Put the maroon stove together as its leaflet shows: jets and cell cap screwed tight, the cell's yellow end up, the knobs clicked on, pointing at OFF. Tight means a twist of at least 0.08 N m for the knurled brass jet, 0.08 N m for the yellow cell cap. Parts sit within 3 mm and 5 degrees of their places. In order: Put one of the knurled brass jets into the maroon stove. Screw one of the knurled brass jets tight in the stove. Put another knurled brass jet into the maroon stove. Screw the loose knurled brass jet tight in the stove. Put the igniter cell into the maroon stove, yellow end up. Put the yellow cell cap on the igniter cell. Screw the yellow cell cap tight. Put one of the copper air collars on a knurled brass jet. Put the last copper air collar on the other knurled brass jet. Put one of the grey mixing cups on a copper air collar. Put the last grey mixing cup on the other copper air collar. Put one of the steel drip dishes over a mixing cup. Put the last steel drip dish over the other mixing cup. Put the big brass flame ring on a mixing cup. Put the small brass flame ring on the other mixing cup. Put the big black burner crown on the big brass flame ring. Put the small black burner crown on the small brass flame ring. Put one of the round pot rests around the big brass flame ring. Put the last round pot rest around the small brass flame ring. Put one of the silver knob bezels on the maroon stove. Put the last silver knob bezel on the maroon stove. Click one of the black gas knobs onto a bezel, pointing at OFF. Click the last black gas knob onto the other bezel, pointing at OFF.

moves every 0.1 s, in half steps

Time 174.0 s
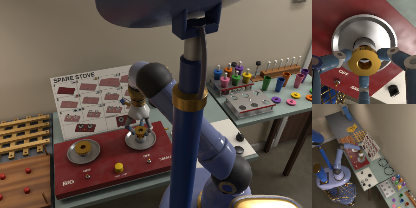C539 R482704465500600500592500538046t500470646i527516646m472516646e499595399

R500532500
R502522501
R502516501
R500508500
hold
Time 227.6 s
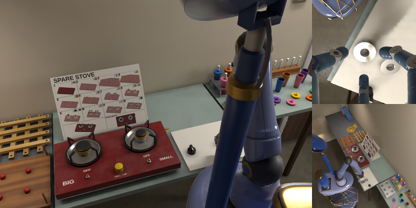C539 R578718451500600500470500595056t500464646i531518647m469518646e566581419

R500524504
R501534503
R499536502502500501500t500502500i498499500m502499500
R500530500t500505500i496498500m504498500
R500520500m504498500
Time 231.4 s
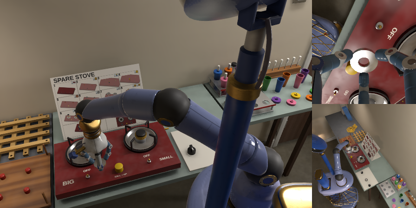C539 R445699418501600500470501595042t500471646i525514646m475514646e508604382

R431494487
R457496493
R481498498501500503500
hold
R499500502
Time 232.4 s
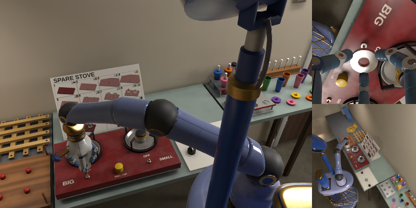C539 R431700415500600500470500595042t500471646i525514646m475514646e503613383

R500552500
R500554500
R500546500
R500534500
R503526499
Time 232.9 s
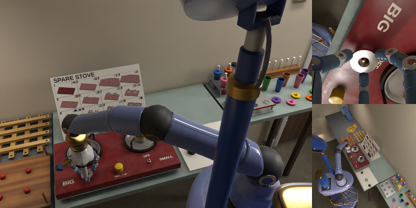C539 R431713415500600500470500595042t500471646i525514646m475514646e500618384

R500518500
R500514500
hold
Ri495496498m506497498
hold
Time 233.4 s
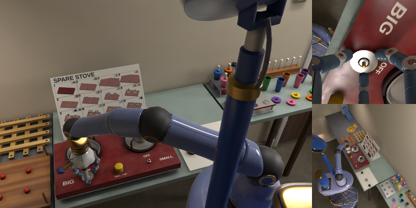C539 R431716415500600500470500595042t500471646i525514646m474514646e499619384

hold
Rt500502499i497498499m503498499
Rt500501500i499500500m500499500
Rt500499500i501501500m499500500
R500496500t500498500i501501500m499501500
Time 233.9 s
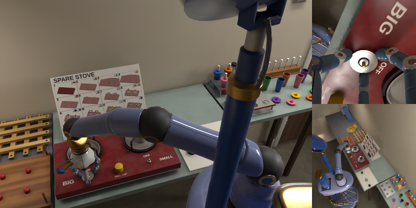C539 R431716415500600500470500595044t500470646i526515646m473515646e499619384

R500484500t500498500i502501500m498501500
R505470503t500497500i502501500m498502500e504486491
R526454510t500495500i505503500m496502500
R553446519m497502500
R587454530
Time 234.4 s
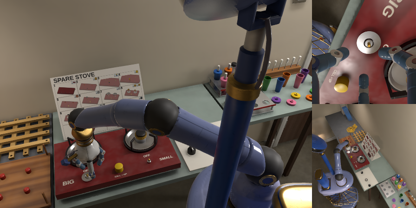C539 R439706418499600500470500595054t500464646i530518646m470517646e503611382

R615468542
R630482548
R633492550m499501500
R634500548
R632506547
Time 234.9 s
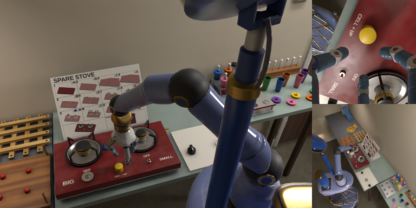C539 R472703430499600500470499596056t500464646i531518646m468518646e520592386

R632510547e549464523
R632512549e545470526
R632514549e544476532
R633514550e545480537
R632516547e543484540
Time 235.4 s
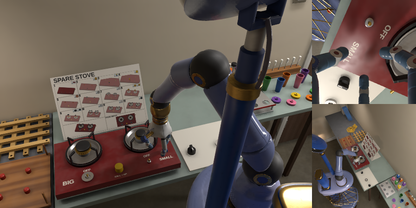C539 R506706444499600500471500596056t500464646i531518646m468518646e533583395

R631518547e541490544
R631520547e541494548
R630520548e540500550
R630520548500500500500e540504555
R631522547
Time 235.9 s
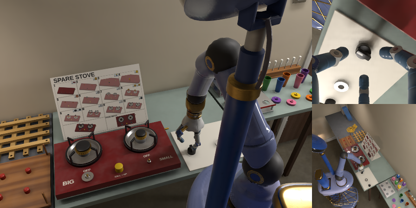C539 R540712456499600500470500596056t500464646i531518646m468518646e544582408

R631524547
R626524547
R615522542
R598518536
R570512525
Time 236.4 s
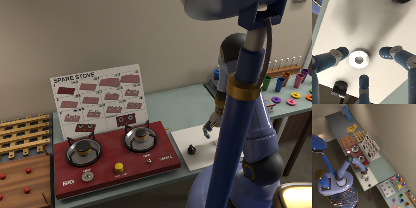C539 R570717467499600499470500596056t500464646i531518646m468518646e557586423

R541508515
R519504507
hold
hold
hold
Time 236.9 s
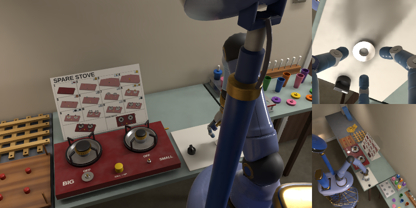C539 R574718469500600500470500596056t500464646i531518646m468518646e560587426

R500512500
R500524500
R502532501
R500534500t500502500i498499500m502499500
R500530500t500504500i496498500m504498500
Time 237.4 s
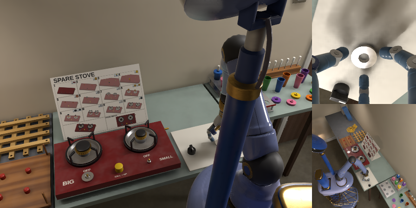C539 R574725469500600500471500596055t500465646i530518646m469518646e560590430

R500522500t500504500
R500512500t500504500i496498500m504498500
Rt500504500i497498500m504498500
Rt500504500i497498500
Rt500504500i497498500m503498500
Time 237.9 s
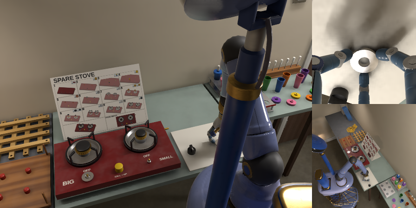C539 R574727469500600500471500596043t500471646i526515646m474515646e561592432

Rt500504500i496498500m503498500
Rt500499500i501500500
Rt500502499i498498499
Rt500506498i493496498m506496498
hold
Ri493496498
R498500499
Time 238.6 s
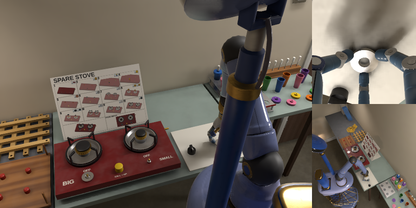C539 R574727469500600500470500596040t500473646i524515646m475514646e561592432

R493492497
R482482491m506497498
R459470483
R435462474
R410458462e444470436
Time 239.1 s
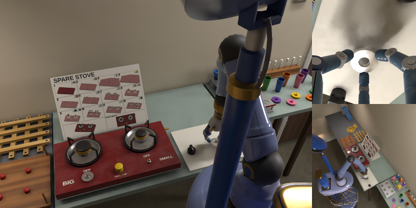C539 R566722465500600500470500596040t500473646i524515646m475514646e556588426

R394458457
R385458452
R384460451
R384462450
R384464451
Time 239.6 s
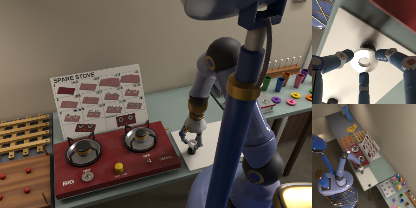C539 R536711453500600500471500596040t500473646i524515646m475515646e544581406

R384464451
R382464451e468498441
R382466451498500499500e468502447
R385468452e470506455
R398472458
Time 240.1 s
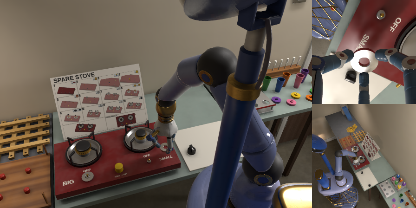C539 R506702440501600500471500596040t500473646i524515646m475515646e536581391

R415476464
R440484476
R463490485
R483494494
R495498497
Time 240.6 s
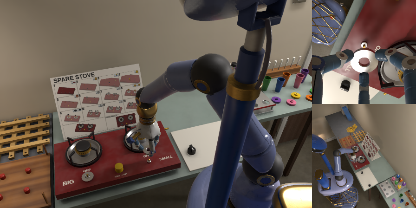C539 R491698434500600500471500596040t500473646i524515646m475515646e532582387

hold
hold
R502508501
R500522500
R501540498i494495498
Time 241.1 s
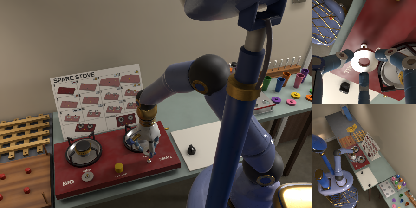C539 R491701433500600500470500595040t500473646i524515646m475515646e531583388

R501552498
R503552499
R500546500
R500534500
R500526500
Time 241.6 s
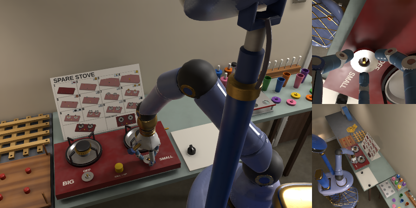C539 R491713433500600500470500596040t500473646i524514646m475515646e525588391

R502518501
R500514500
hold
R500502500
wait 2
Rt500502499i497498499m503498499
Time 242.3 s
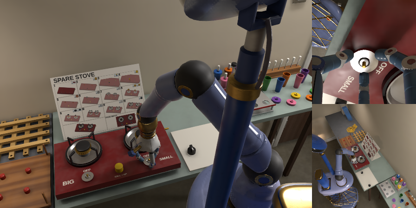C539 R491715433500600500470500596040t500473646i524514646m475514646e524589392

R500500500500498500500t500500499i499500500m501500500
Rt500499500i501501500m499501500
R500496500500500500500t500499500i502501500m498501500
R504486500t500498500i502501500m498501500
R510476502t500497500i503501500m498502500
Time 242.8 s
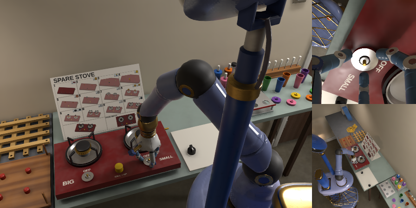C539 R492714433500600500470500595045t500470646i526515646m473516646e524589392

R530462512t500493500i505503500m495503500
R556456522m496502500
R586460534e551466504
R608472543t500503500i498499500m502498500
R617486547i496497499m504498499
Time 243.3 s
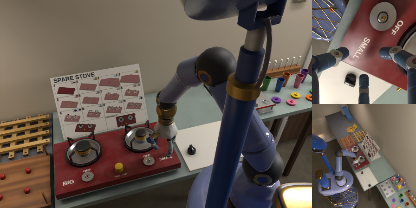C539 R511704442499600500470500595053t500466646i530517646m470517646e536581393

R621496549t500501500i499499500m501499500
R624502548t500501500i498499500m502499500
R624506548t500504499i494497499m505497499
R624510548t500501500i498499500m501499500
R621512549i501501501m499501501
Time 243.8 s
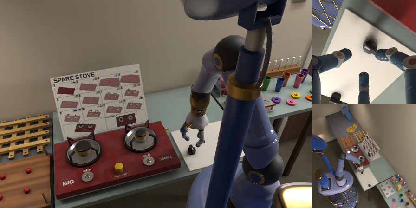C539 R540705453499600499470500595044t500469646i525514646m474515646e548578403

R621516549i503502501
R622518547e532514555
R622518547502500501500e535518557
R622520547
R620522546
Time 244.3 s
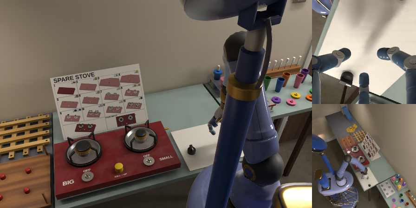C539 R575711467499600500470500595048t500468646i528516647m472516647e558582418

R616522544
R603520540
R586518534
R560512524
R537508515
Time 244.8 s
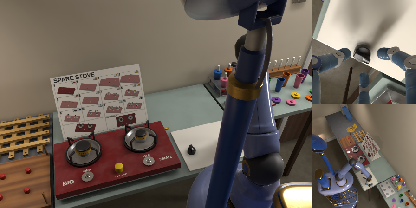C539 R597715476499600499470500595048t500468646i528516647m472516647e570589431

R517504506
hold
hold
R500498500
hold
hold
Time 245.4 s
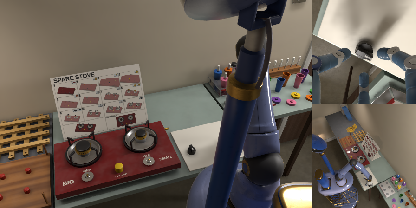C539 R599716476500600500470500595048t500468646i528516647m472516647e571590432

R499512502
R501526503
R501540503
R500546500t500502500i497498500m503498500
R500538500t500504500i495497500m505497500
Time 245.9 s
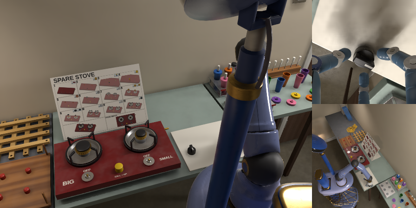C539 R599723477500600500470500595048t500468646i528516647m472516647e572594437

R500526500
R501512498t500504501i495497500m505497500
Rt500504501i495497500m505497500
Rt500505500i495497500m505497500
Rt500502499i498499499m502499499
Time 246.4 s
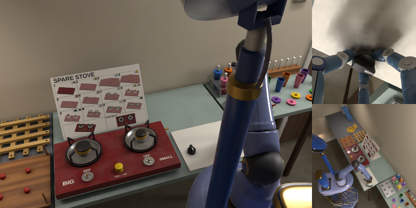C539 R599727476500600500470500595035t500474647i522513648m478513648e573596438

Rt500505498i493496497m507496497
Rt500510496i488493494m512493494
Rt500512495i485491493m515491493
hold
R498498499
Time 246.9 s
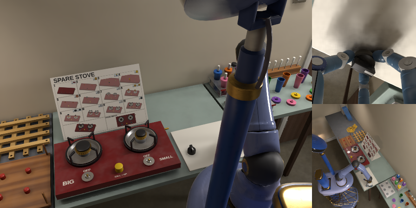C539 R599727476500600500470500595032t500475646i521512646m479512646e573596438

R492490498
R483480494
R459470485
R430464475e448468460
R403464467
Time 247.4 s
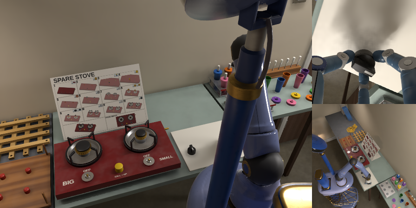C539 R588720473500600500470500595032t500475646i520512646m479512646e567591433

R386466459
R377470455
R376474454498500499500
R375476456
R375478456
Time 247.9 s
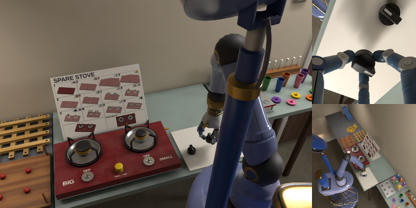C539 R556713461500600501470500595032t500475646i520512646m479512646e552583416

R375480456e447490439
R373482455
R373482455
R376482454
R375484456i487490493m514493493
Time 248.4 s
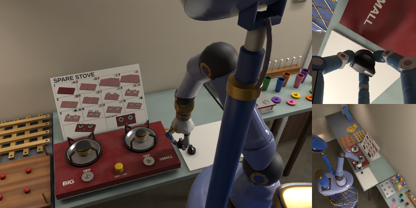C539 R523708449500600500470500595032t500475646i520512646m479512646e539582401

R375484456
R373484455e454514456
R374484453500498500500
R376486454
R375488456
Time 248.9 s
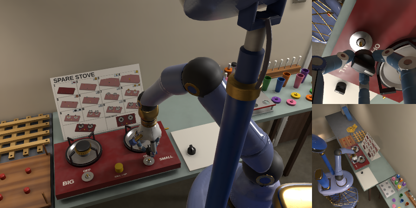C539 R490704437501600500469500595032t500475646i521511646m480512646e528586389

R375488456
R375488456
R375486456e448542473
R375486456
R373488455
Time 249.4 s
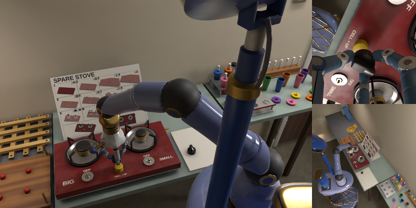C539 R457701424501600500469500595032t500475646i521511646m480512646e515596382

R377490457
R389492463
R409494468i486492494m512492495
R435494478
R459496487
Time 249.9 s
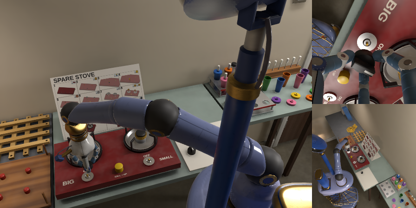C539 R433699415501600500469500595032t500475646i521512646m479512646e503611381

R481498498
hold
hold
hold
R500498500m514493494
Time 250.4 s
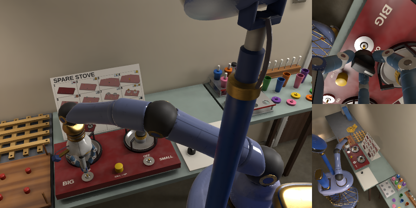C539 R431699415500600500469500595032t500475646i520512646m479511646e502612382

hold
R500506500
R499520502500496500500
R499536502500494500500
R499550502
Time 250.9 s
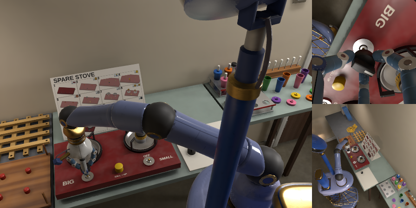C539 R431704415500600500466500594032t500475646i521512646m480512646e502614382

R502550501500498500500
R502540501e491520496
R502528501
R500520500
R500514500
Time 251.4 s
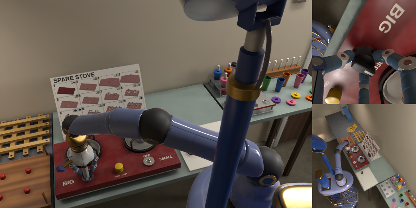C539 R431713415500600500466500594032t500475646i520512646m480512646e499619382

hold
hold
hold
R500500500
R500498500
hold
R500498500
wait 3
Rt500511496i487490493
R500496500
hold
hold
R500496500500498500500t500508497i490493495m511494495
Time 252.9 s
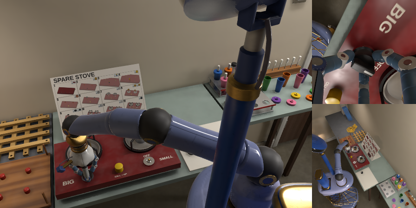C539 R431713415500600500466500594033t500475646i520512646m479512647e499619382

Rt500503499i497498499m504498499
Rt500499500i501500500m500501500
R501492498t500499500i501501500m499501500
R500482500t500498500i502501500m499501500
R504468502t500498500i502501500m499501500
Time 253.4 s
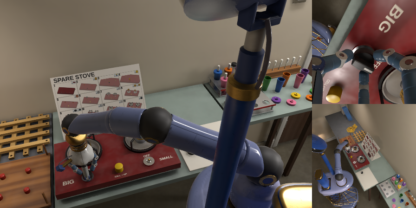C539 R431711415500600500465500594037t500472647i522513647m477513647e500618382

R515444505500498500500t500495500i505503500m495503500
R534428512500494500500i505503500
R568428525500488500500
R599444538501482498500m498501499
R622468547499478497500e566418505
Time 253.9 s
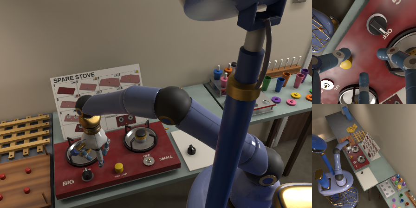C539 R447695421499600501456499590048t500468647i528516647m473516647e510602382

R630488548499478497500
R632504549499476497500
R632514549501476498500
R632522549501476498500
R630526548499476497500
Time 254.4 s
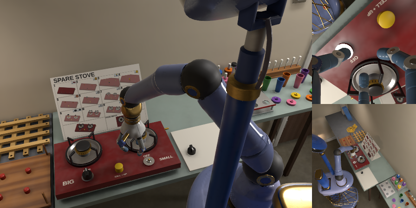C539 R481697435499600500438499578048t500468647i528516647m472516646e527586388

R628530548499478497500e543478531
R628532548501478498500e537484533
R626534547501478498500e537488540
R626536547500478500500e535494548
R625540548500478500500
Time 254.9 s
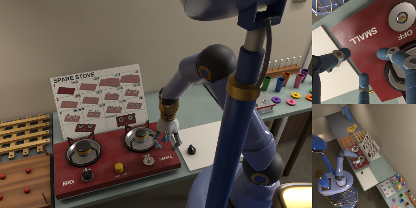C539 R514706448499600500424499564048t500468647i528516647m472516646e538582398

R623540545501478498500
R610538539501480498500
R593532533501482498500
R566524525501488498500
R540514514501492498500
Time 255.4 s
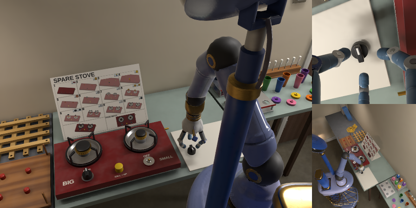C539 R537714456500600500415500553048t500468647i528516647m472516646e546583412

R519506507
R505502503
hold
hold
R500512500
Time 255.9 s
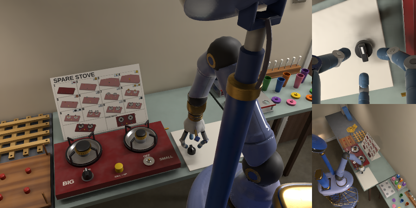C539 R539716457500600501414500551048t500468647i528516647m472516646e546584413

R500526500
R500540500499500502500
R501546498t500503500i497498500m502499500
R502538501t500505500i495497500m504498500
R500526500t500505500
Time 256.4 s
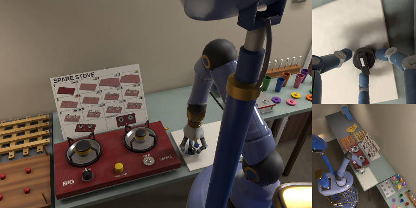C539 R539726457500600500414500551042t500471647i525514647m474515646e545589421

R500512500t500505500i495497500m504498500
Rt500505500i495497500m504498500
Rt500505500i495497500m504498500
Rt500501500i499500500m501499501
Rt500504498i494497497m505497498
Rt500508496i489493494m510494495
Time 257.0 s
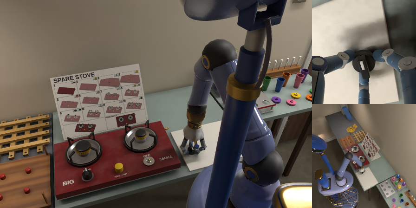C539 R539726457500600500414500551034t500475647i521512647m477513647e545590422

Rt500512495i485491493m514492493
Ri487492494
R501498498t500509497i489493495m510494496
R496488498500506500500t500507498i491495497m508495497
R493474497500514500500
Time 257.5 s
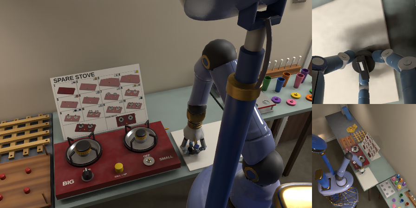C539 R539726457500600500415500552032t500476646i520512646m478512646e545589421

R480458491500536500500i491495496
R468450483498558499500t500508497i491494496
R457448479498578499500e462482431
R451452477499590497500t500509496i489493495m511494495
R448458475499596497500t500510496i488492494m512494495
